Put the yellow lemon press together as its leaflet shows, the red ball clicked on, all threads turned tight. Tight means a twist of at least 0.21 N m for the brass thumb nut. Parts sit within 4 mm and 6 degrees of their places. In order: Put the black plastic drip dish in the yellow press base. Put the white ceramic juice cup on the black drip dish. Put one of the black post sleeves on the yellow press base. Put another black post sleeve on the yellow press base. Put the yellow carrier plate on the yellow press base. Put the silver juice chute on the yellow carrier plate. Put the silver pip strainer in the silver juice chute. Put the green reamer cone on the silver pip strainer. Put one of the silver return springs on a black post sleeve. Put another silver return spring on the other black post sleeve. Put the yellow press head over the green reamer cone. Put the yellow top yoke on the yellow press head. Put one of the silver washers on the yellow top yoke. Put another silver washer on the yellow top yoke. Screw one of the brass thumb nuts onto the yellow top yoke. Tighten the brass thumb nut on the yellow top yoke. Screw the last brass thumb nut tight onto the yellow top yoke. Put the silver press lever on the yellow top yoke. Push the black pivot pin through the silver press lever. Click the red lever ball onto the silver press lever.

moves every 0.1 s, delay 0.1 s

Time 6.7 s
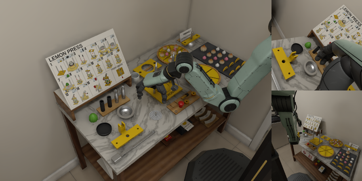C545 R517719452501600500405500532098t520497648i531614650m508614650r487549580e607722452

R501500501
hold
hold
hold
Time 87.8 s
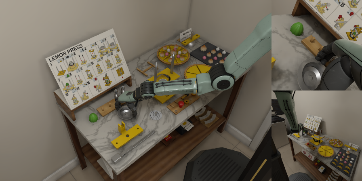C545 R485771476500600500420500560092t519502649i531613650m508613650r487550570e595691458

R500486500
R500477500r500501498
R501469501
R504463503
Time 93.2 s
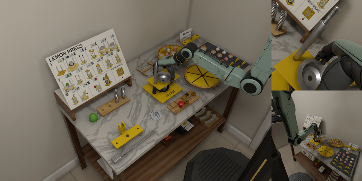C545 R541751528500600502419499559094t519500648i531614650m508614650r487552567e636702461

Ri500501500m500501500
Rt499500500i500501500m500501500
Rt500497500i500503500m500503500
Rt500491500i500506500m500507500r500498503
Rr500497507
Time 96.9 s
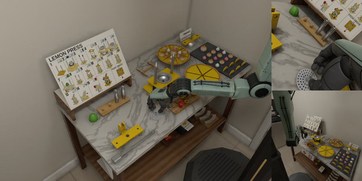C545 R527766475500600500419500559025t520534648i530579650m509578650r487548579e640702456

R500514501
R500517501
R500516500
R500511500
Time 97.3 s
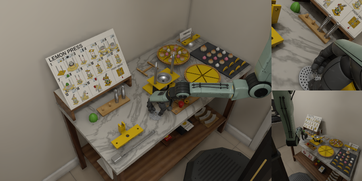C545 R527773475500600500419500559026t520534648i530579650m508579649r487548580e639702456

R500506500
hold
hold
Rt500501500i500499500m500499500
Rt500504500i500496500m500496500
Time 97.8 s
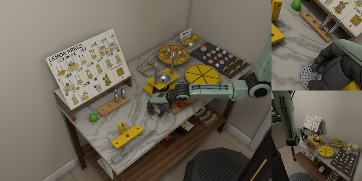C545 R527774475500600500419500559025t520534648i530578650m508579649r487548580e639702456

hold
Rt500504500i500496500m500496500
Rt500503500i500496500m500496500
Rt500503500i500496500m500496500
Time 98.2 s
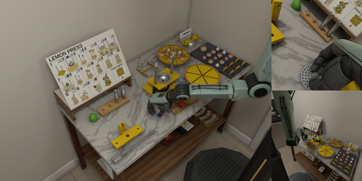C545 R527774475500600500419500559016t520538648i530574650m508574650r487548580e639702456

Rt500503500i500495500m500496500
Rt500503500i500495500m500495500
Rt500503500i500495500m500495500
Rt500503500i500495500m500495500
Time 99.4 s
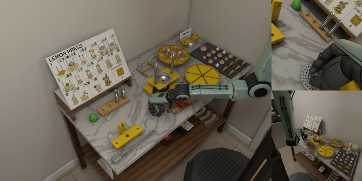C545 R527774475500600500419500559003t520544649i531565650m508566650r487548574e639702456

Rm500498499
hold
Rt500504499r500501499
R500499500
R500493500m500498499r500501499
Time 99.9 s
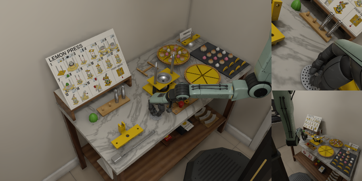C545 R527774475500600500419500559002t520544649i531565649m508566650r487550572e639702456

R500486500r500500499
R500476500
R501468501r500500499
R505464506499500498500t501505499m500497499
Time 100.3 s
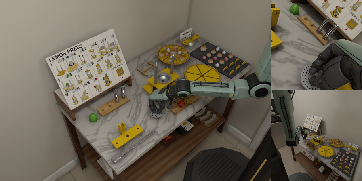C545 R527764476499600500419500559002t520544649i531565649m508566650r487550571e640702456

R511465512498500496500t501505498
R519470522496500494500r500500499
R527476532495501493500t500505498
R529479538496501494500
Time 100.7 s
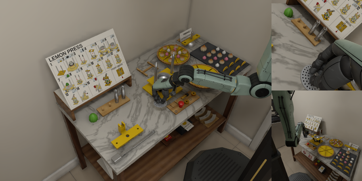C545 R535751484507600494420509559002t520544648i531565650m508565650r487550570e642702456

R528481541499500498500
R523484544504500504500
R517488546507500509500
R508495548507500508500
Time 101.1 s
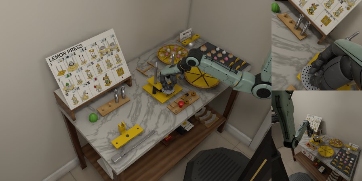C545 R546743506500600499419500559002t520544648i531565650m508565650r487550570e648702453

R500501550506500505500
R492506546503501502500
R487509539500501499500
R488508528499500497500
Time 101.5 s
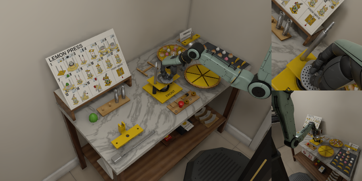C545 R543746523498600501420498559002t520544648i531565650m508565650r487550570e640702458

R491505517499500498500
R496502508
hold
R500500500
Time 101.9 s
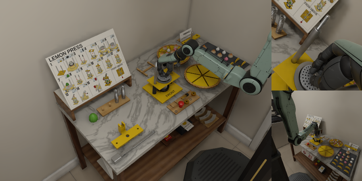C545 R541747527499600500420500559002t520544648i531565650m508565650r487550570e636702461

hold
hold
R500500500502500500500
R500500499504500501500
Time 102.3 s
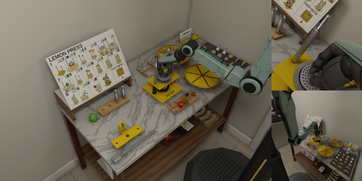C545 R541747527499600501420499559002t520544648i531565650m508565650r487550570e636702461

R500501499504500502500
R500503499503500502500
R500505500
R500505500
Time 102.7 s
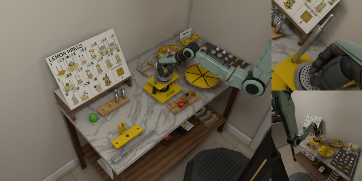C545 R541748527497600506420494559002t520544648i531565650m508565650r487550570e638702459

R500505500
R500505500
R500504500
R500504500
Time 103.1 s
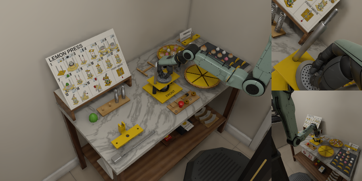C545 R541751527497600506420494559002t520544648i531565650m508565650r487550570e638702459

R500504500m500496498r500501499
R500504500
hold
hold
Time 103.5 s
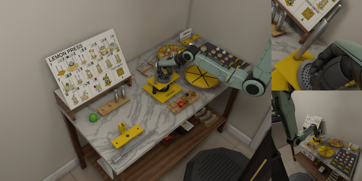C545 R541752527497600506420494559002t520544648i531565649m508565650r487551569e638702459

Rt500504499m500498499
Rt500501500i500499500m500499500
Rt500499500i500501500m500501500
hold
Rt500499500i500501500m500501500
Rt500499500i500501500m500501500
Rt500497500i500503500m500504500
Rt500492500i500510500m500510500r500499503
Rt500487500i500513500m500514500r500499506
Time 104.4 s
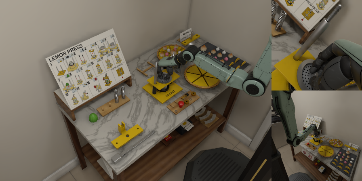C545 R541752527497600506420494559011t520540648i531570650m509571650r487551569e638702459

Rt500484500i500512500r500498508
Rt499486500r500499506
Rt499490500r500499505
hold
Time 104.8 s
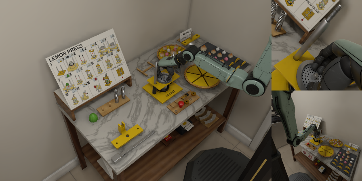C545 R540752528497600506420494559035t520527648i531581649m509581650r487549579e638702459

Rt500498501
Rt500500501m500499500
Rt500505500i499499500m500497499r500500499
Rt500506499i499498500r500500496
R500500500t500506499
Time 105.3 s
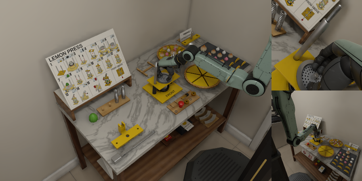C545 R541752527497600505420495559029t520531648i530580649m509579649r487549577e638702459

R499494500i500498500r500500496
R499486500t500503500r500500497
R498475498500499500500t500498501i500502500m500503501r500500504
R495466496500498500500t500495501i500505500m500505501
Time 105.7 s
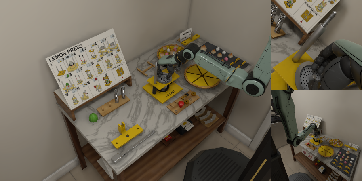C545 R540746527497600506419494559026t520534648i530579649m509579649r487549575e638702459

R490459492500496500500t500491501i500508501m500508501
R485456489499495499500t500490500i500510500m500510500r500500502
R483455487499494499500t500489500i500511500m500511500
R481454486499493499500t500489500i500510500m500510500
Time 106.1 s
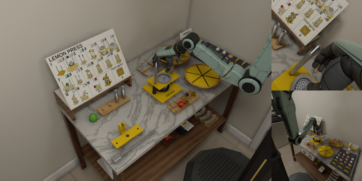C545 R534727523497600505415495553048t520523648i530590650m509590650r487549580e632701463

R479456485499493499500
R475459483499492498500
R468466481499489496500t500499500
R462472479498487495500
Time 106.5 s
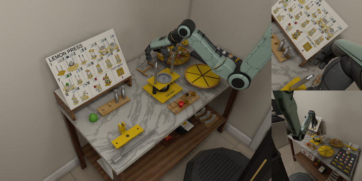C545 R521708514500600504408499539062t520515648i530596650m509596650r487549580e617698470

R458481477498486494500
R456488476498485494500
R455495475498485493500
R454500476498485493500
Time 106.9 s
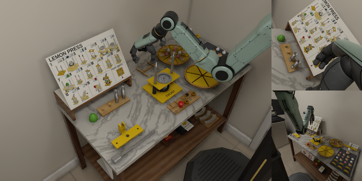C545 R505704505509600503402509520062t520516648i530596650m509596650r487549580e597690474

R454504476498485494500
R454506476499485494500
R454505476499486496500
R454504476498488498500
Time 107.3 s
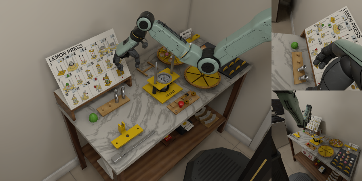C545 R485706494519598504402519498062t520516648i530596650m509597650r487549580e579678475

R455503477498489500500
R455501477498490502500
R455499477498492504500
R456497477498494506500
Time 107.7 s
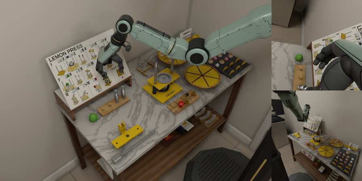C545 R465706484519598504404519482062t520516648i530596650m509597650r487549580e564664474

R456495477498495508500
R457494478498497509500
R462493480498498510500
R467493484498499510500
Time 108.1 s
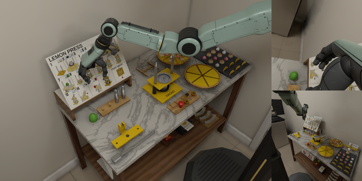C545 R444703473507600502403507476062t520516648i530596650m509597650r487549580e554650471

R476495488498500508500
R485497493498501506500
R493499498499501504500
hold
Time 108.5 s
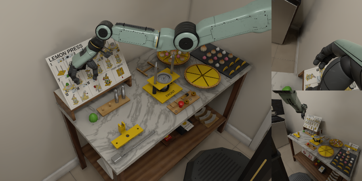C545 R438702470501600500403501476062t520516648i530596650m509597650r487549580e551645470

hold
hold
hold
hold
R500501500
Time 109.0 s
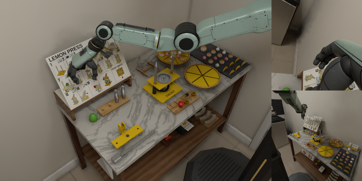C545 R438702470500600500403500476062t520516648i530596650m509597650r487549580e552646470

R500504500e500504500
R500509500e500510500
R500514500e500515500
R500518500e500519500
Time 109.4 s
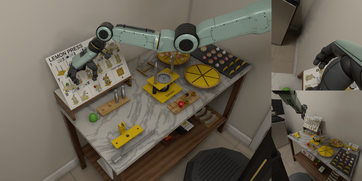C545 R438705470500600500403500476062t520516648i530596650m509597650r487549580e551649470

R500522500e500521500
R500526500e500521500
R500526500e500521500
R500522500e500522500
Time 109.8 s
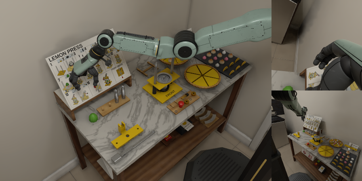C545 R438716470500600500403500476062t520516648i530596650m509597650r487549580e551659470

R500521500e500522500
R500521500e500522500
R500521500e500522500
R500521500e500522500
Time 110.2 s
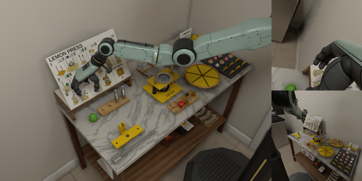C545 R438725470500600500403500476062t520516648i530596650m509597650r487549580e551668470

R500522501e501522500
R501522501e501522500
R501520500e501521500
R500518500e500520500
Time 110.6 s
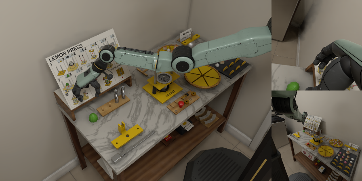C545 R438735470500600500403500476062t520516648i530596650m509597650r487549580e552678470

R500519500e500521500
R500522500e500521500
R500523500e500521500
R500521500e500521500
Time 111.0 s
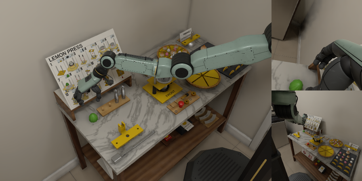C545 R438744470500600500403500476062t520516648i530596650m509597650r487549580e551687470

R500520500e500521500
R500519500e500521500
R500521500e500522500
R500521500e500522500
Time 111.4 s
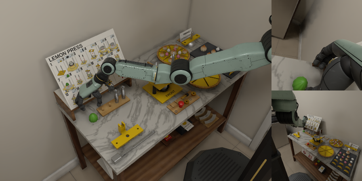C545 R438753470500600500403500476062t520516648i530596650m509597650r487549580e551696470

R500520500e501522500
R500517500e500522500
R501512500e500518500
R501507500e500510500
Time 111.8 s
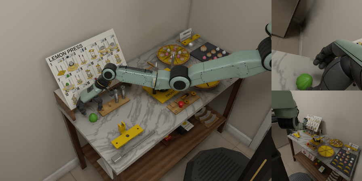C545 R438762470500600500403500476062t520516648i530596650m509597650r487549580e551706470

R500503500
hold
hold
hold
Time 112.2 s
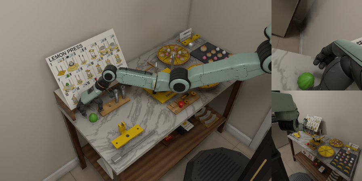C545 R438762470500600500403500476062t520516648i530596650m509597650r487549580e551706470

R500506500
R500513500
R501518500
R500519500
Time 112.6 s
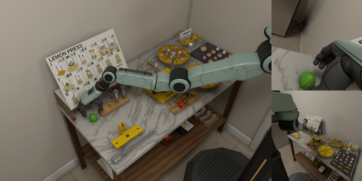C545 R438767470500600500403500476062t520516648i530596650m509597650r487549580e551706470

R500517500
R500513500
R501507500
R500502500
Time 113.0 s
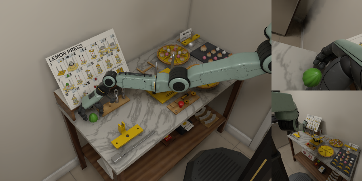C545 R438773470501600500403500476062t520516648i530596650m509597650r487549580e551705470

hold
Rt500502500i500498500m500498500
Rt500506500i500495500m500495500
Rt500509500i500492500m500491500
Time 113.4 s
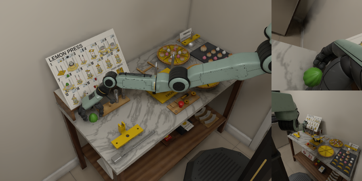C545 R438773470500600500403500476060t520516648i530595650m509596650r487549580e551705470

Rt500511500i500490500m500490500
Rt500510500i500489500m500489500
Rt500508500i500495500m500495500
Rt500500499i500499499m500499499
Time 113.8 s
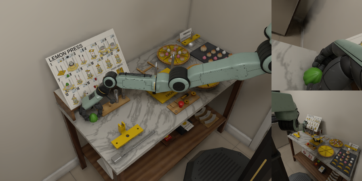C545 R438773470500600500403500476041t520525649i531585650m509586651r487549580e551705470

Rt500505499i500498499m499498498r500500498
Rt501510498i500495499m499495498r500500496
Rt501512498m499494498
Rt501513498i499494499m500493499r500500496
Ri499494499r500500497
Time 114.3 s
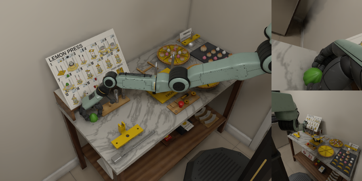C545 R438773470500600500403500476040t520526648i531585650m508585650r487549576e551705470

Rr500500497
Rr500500497
Rr500501497
hold
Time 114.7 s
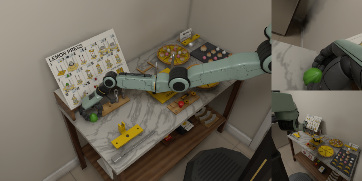C545 R438773470500600500403500476039t520526649i531584650m508585650r487549572e551705470

Rr500501497
hold
R500497501
R500492501i499494499r500501498e501494500
